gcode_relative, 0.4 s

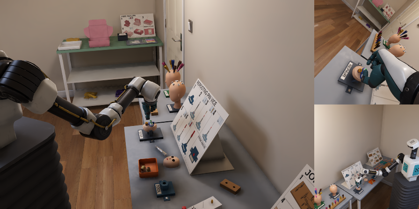R 622 -229 107, 6 3 -100, 81 58 6, 9, tips 18 30 106, 18 64 108, 6 43 74, -10 40 66, -21 39 59. Base. Camera -492 -878 778, 80 42 -42, 45 -89 -4

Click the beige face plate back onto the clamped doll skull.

G91 G1 X0.4 Y-0.1 Z5.1 A0.0 B0.0 C0.0 S9.1
